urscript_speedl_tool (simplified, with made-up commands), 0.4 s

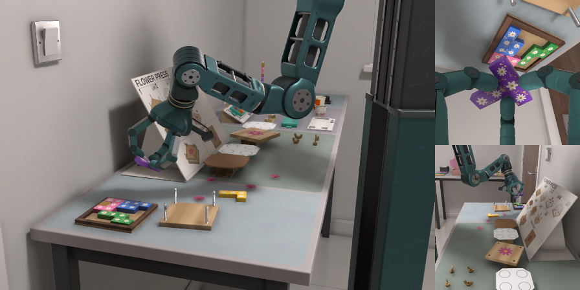R -155 338 1021, -51 85 -14, -26 -31 -91, 27, tips 0 -21 136, 21 12 136, -17 10 137. Base. Camera 449, 0 28 96, 100 -1 0

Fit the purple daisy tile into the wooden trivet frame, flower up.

speedl(in_tool([0.021, 0.082, 0.083, 0.21, 0.66, -0.93]), a=5)
rq_move(234)
set_thumb([0.000, 0.000, 0.000])
set_index([0.000, 0.000, 0.000])
set_middle([0.000, 0.000, 0.000])
set_base([0.000, 0.000, 0.000])
